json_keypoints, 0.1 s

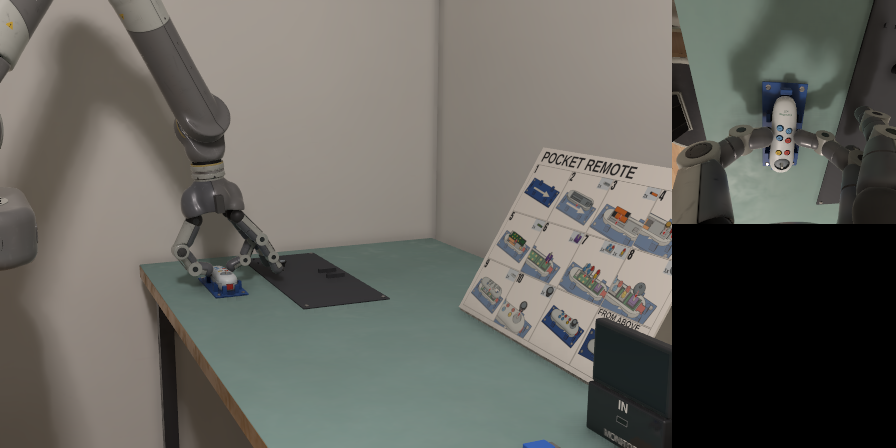R 498 188 28, 9 -1 -100, 100 -3 9, 24, tips 0 -25 158, 30 100 173, 0 22 160, -30 101 173. Camera 79 -1279 404, 40 90 -19, 91 -41 -1
{"arm": {"points": [487.2, 188.4, 147.6, 475.7, 188.3, 26.2, 519.7, 187.0, 30.1], "thumb": [0.0, -25.4, 158.1], "index": [30.3, 99.8, 173.3], "middle": [0.0, 22.1, 160.4], "ring": [-30.3, 100.6, 173.4]}}

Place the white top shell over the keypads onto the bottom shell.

{"arm": {"points": [487.2, 188.5, 147.4, 473.9, 188.4, 25.8, 521.7, 187.1, 30.0], "thumb": [0.0, -28.4, 158.1], "index": [30.3, 99.9, 173.2], "middle": [0.0, 24.2, 160.5], "ring": [-30.3, 100.8, 173.0]}}
